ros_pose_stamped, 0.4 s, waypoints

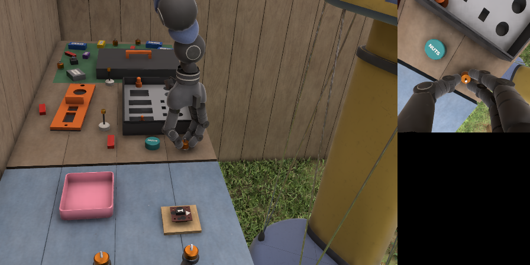R 565 -157 834, 0 1 -100, -99 -12 0, 13, tips 0 -17 177, 15 19 179, -15 17 178. Base. Camera 1038 614 1412, -48 -71 -52, -85 52 7
pose: {position: {x: 0.5651, y: -0.1574, z: 0.8338}, orientation: {x: -0.748, y: 0.664, z: 0.003, w: 0.002}}
gripper: {position: 0.0126}
thumb: {thumb_x: 0.0000, thumb_y: -0.0169, thumb_z: 0.1769}
index: {index_x: 0.0152, index_y: 0.0194, index_z: 0.1785}
middle: {middle_x: -0.0152, middle_y: 0.0171, middle_z: 0.1782}
base: {forward: 0.0000, left: 0.0000, turn_left: 0.000}

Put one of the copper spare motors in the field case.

pose: {position: {x: 0.5596, y: -0.1690, z: 0.8823}, orientation: {x: -0.805, y: 0.593, z: 0.004, w: 0.003}}
gripper: {position: 0.0001}
thumb: {thumb_x: 0.0000, thumb_y: -0.0108, thumb_z: 0.1749}
index: {index_x: 0.0152, index_y: 0.0130, index_z: 0.1766}
middle: {middle_x: -0.0152, middle_y: 0.0126, middle_z: 0.1766}
base: {forward: 0.0001, left: 0.0003, turn_left: 0.000}
